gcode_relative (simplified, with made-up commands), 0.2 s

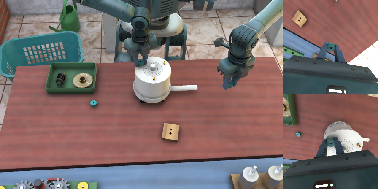R 332 -16 171, 0 0 -100, -53 85 0, 25. L 455 306 227, 0 1 -100, -53 85 1, 24. Base. Camera 1194 72 1053, -62 -6 -78, -11 99 1

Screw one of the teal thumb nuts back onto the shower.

T1 G91 G1 X0.4 Y0.1 Z-0.1 A0.1 B0.2 C-23.6 S15.8
T2 G91 G1 X0.0 Y0.0 Z0.0 A0.0 B0.0 C0.0 S16.4
